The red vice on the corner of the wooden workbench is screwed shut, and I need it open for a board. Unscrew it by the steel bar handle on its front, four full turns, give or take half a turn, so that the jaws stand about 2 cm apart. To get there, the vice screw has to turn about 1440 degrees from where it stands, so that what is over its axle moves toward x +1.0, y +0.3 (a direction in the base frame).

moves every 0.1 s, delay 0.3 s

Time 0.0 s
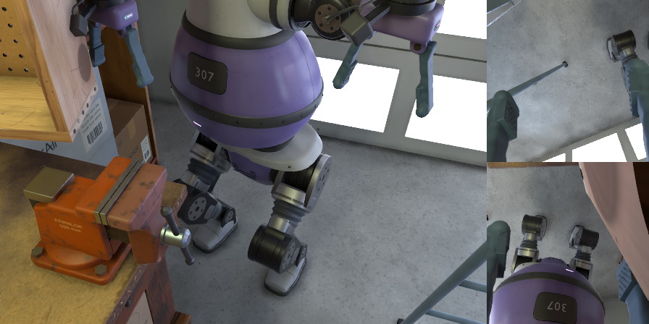C542 R449605424500600500418500557100e399566485 L547588380500600500418500557100e604554432

hold
L500501499498501503500
L499502499494502507500
L498503498491503511500
L497503496490503514500
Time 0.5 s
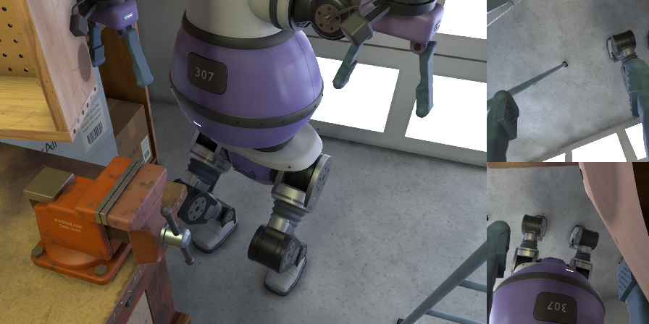C542 R449605424500600500418500557100e399566485 L547588380499600500418500557100e604554432

L495504494490504514500
L494506493489504514500
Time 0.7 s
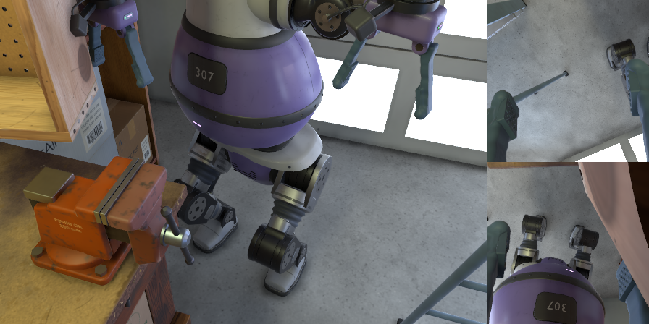C542 R449605424500600500418500557100e399566485 L546589380493600494419498558100e607557433

L492508491489504514500
L489509488490504514500
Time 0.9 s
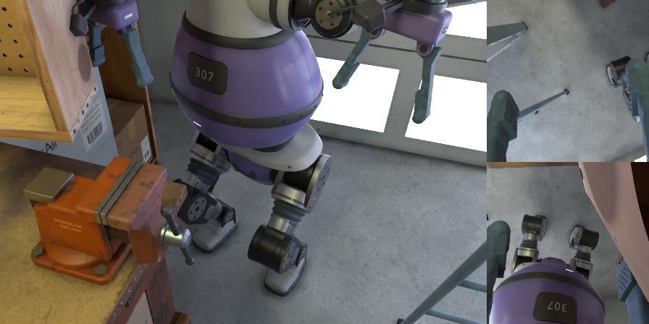C542 R449605424500600500418500557100e399566485 L546589379481597486421493561100e612565433

L484511485490504514500e485576471
L481513482489503514500e477574473
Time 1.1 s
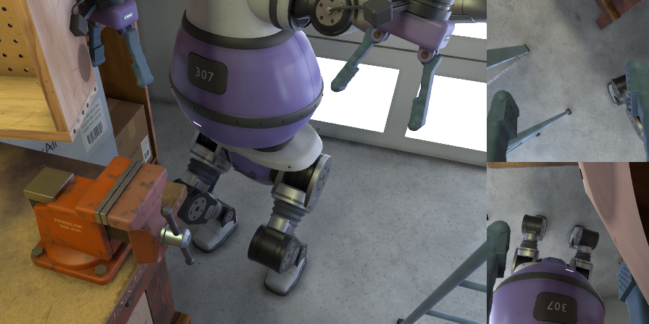C542 R449605424500600500418500557100e399566485 L544591377470593479424490564100e616576431

L478517478489503514500
L473519475489504514500
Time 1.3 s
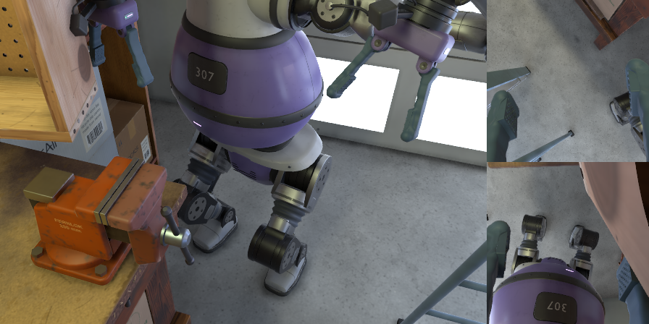C542 R449605424500600500418500557100e399566485 L541593374459587473427487568100e616590427

L468521472489504514500
L464523471489503514500
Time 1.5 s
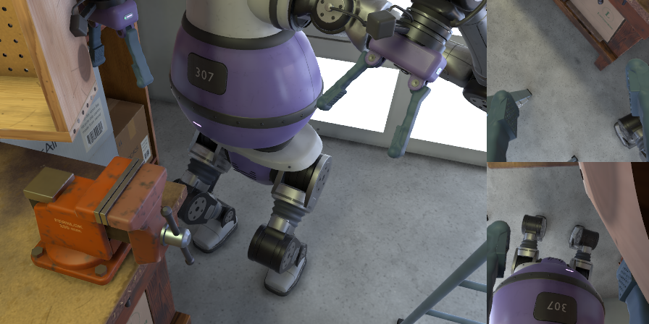C542 R449605424500600500418500557100e399566486 L537596370449579467430485570100e611607420

L461522471489503515500
L458521472489504515500
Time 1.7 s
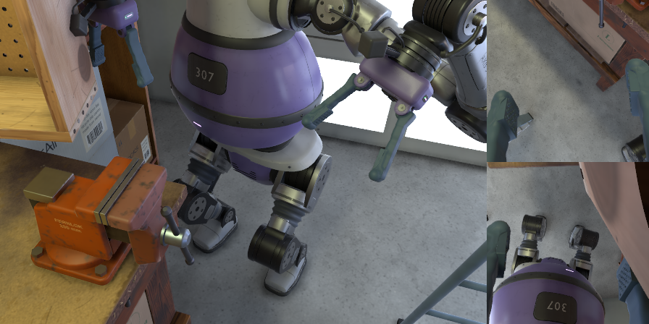C542 R449605424500600500418500557100e399566486 L530600364440570462435484574100e606619418

L456519474489504514500
L454516477488504515500
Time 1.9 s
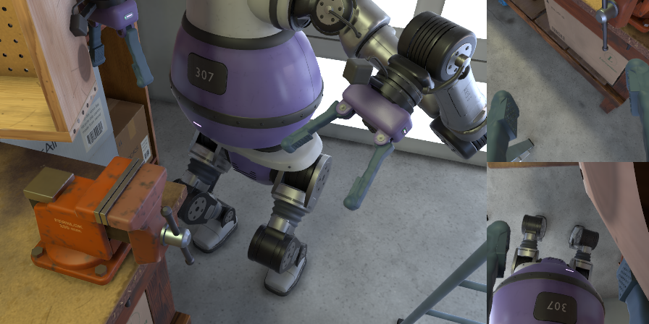C542 R449605424500600500418500557100e399566486 L522605358432560458438483577100e602628418

L455513482488503515500
L458509487489503515500
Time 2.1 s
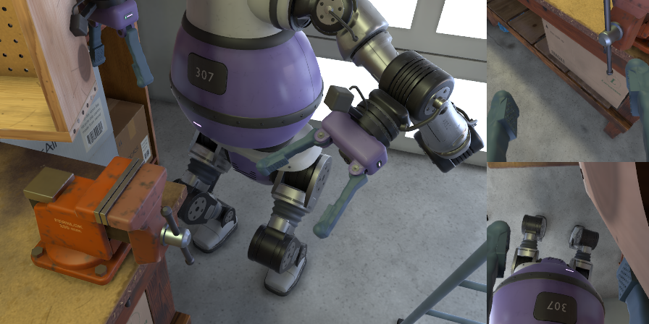C542 R449605424500600500418500557100e399566485 L512610351424549456443483580100e596636418

L464505491490503513500
L472503494492503510500
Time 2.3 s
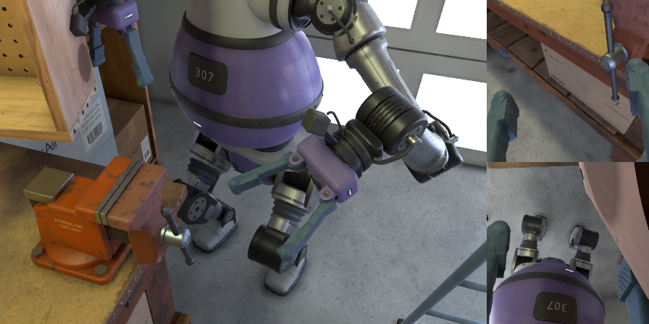C542 R449605424500600500418500557100e399566485 L502613347418536455447484583100e589644418

L480502497495502506500
L487501499
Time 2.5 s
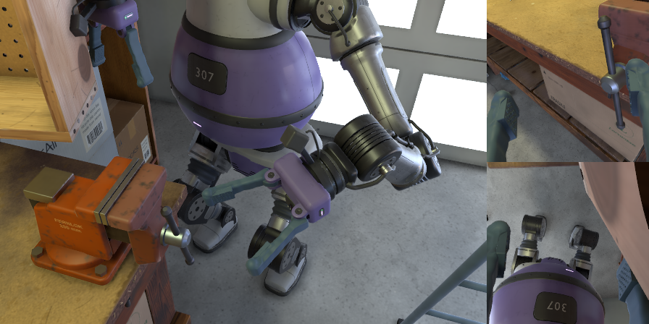C542 R449605424500600500418500557100e399566485 L493615344414523455451485586100e582650418

L493500500500500501500
hold
